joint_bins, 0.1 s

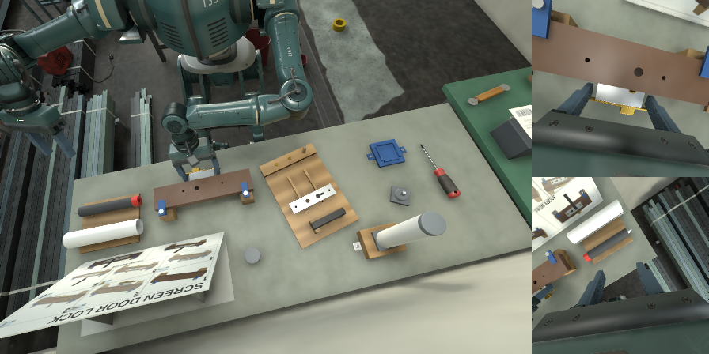R joints 59 72 -36 119 -104 101 48, 436 -363 213, 37 -6 -93, -18 -98 0, 56. L joints 76 9 -86 95 -121 95 94, 458 -30 62, 31 5 -95, 16 -99 0, 92. Torso joints 324. Base. Camera 765 180 740, -39 -1 -92, 5 100 -3

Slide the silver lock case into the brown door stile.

128 128 128 128 128 128 128 129 129 128 129 128 129 129 128 214 128 128 128 128
